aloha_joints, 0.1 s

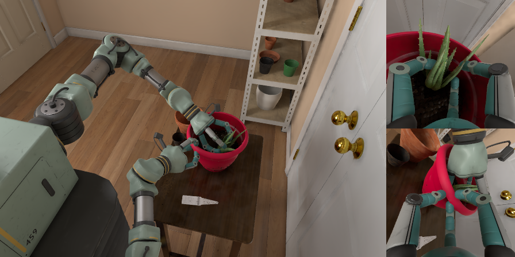R joints 60 -20 -94 92 23 -63 144, 352 404 814, 40 83 -38, 88 -24 41, 19, tips 0 -19 145, 16 9 145, -14 7 145. L joints 89 98 -117 113 -49 7 -97, 451 457 797, 80 -34 -49, 11 -72 68, 45, tips 0 28 139, 31 -18 137, -28 -5 143. Torso joints 230. Camera 503 -182 1564, -17 66 -73, 97 25 0
[1.556, 1.712, -2.049, 1.975, -0.859, 0.114, -1.694, 0.32, 0.000, 0.028, 0.139, 0.031, -0.018, 0.137, -0.028, -0.005, 0.143, 1.053, -0.346, -1.649, 1.598, 0.393, -1.102, 2.519, 0.14, 0.000, -0.019, 0.145, 0.016, 0.009, 0.145, -0.014, 0.007, 0.145, 0.230]

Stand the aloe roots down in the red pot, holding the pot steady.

[1.569, 1.709, -2.065, 1.972, -0.849, 0.112, -1.703, 0.21, 0.000, 0.018, 0.134, 0.007, -0.004, 0.125, -0.010, -0.007, 0.137, 1.056, -0.347, -1.649, 1.597, 0.398, -1.105, 2.517, 0.03, 0.001, -0.013, 0.143, 0.002, -0.003, 0.136, -0.001, 0.010, 0.140, 0.230]
